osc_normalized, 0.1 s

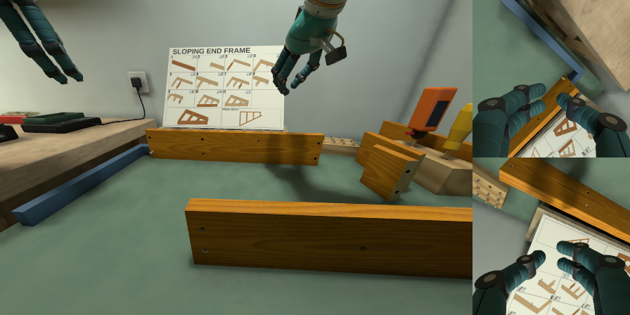R 620 -130 232, 67 3 -74, -32 92 -25, 13, tips 0 -15 145, 12 14 146, -12 14 147. L 519 303 255, 35 1 -94, 79 54 30, 12, tips 0 15 146, 12 -15 147, -12 -14 147. Base. Head 0 25. Camera 198 0 232, 91 0 -42, 0 -100 0

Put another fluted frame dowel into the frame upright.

[0.080, -0.111, -0.060, 0.126, 0.023, -0.094, 0.80, 0.000, 0.000, 0.000, 0.000, 0.000, 0.000, 0.000, 0.000, 0.000, 0.000, 0.000, 0.000, 0.000, 0.000, 0.000, 0.79, 0.000, 0.000, 0.000, 0.000, 0.000, 0.000, 0.000, 0.000, 0.000, 0.000, 0.000, 0.000, 0.000, 0.000]
